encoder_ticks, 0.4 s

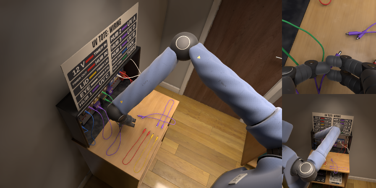R joints 105 4 -130 98 -70 -2 -30, 763 -41 57, 20 -34 -92, -86 -51 0, 0, tips 0 -9 159, 15 3 159, -15 6 160. Torso joints 781. Base. Camera 311 341 1132, 41 -45 -79, -68 -73 7
3239,2095,567,3167,1253,2022,1711,0,0,-9,159,15,3,159,-15,6,160,781,0,0,2048

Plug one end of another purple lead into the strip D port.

3286,2143,622,3218,1243,2051,1863,0,0,-3,155,15,1,158,-15,2,157,780,0,0,2048
